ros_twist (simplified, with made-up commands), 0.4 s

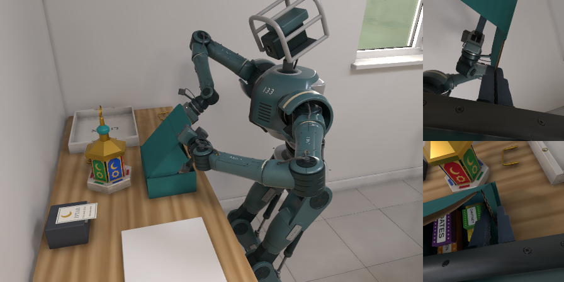R 459 -123 155, 80 3 -60, 1 -100 -3, 12. L 418 99 249, 7 -100 0, 74 5 68, 2. Base. Camera 571 1170 754, -19 -87 -45, -98 21 0

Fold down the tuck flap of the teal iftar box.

right_twist: {linear: {x: -0.060, y: -0.003, z: 0.038}, angular: {x: -0.04, y: 0.29, z: 0.00}}
right_gripper: {position: 0.012}
left_twist: {linear: {x: 0.000, y: 0.000, z: 0.000}, angular: {x: 0.00, y: 0.00, z: 0.00}}
left_gripper: {position: 0.000}
cmd_vel: {linear: {x: 0.000, y: 0.000}, angular: {z: 0.000}}
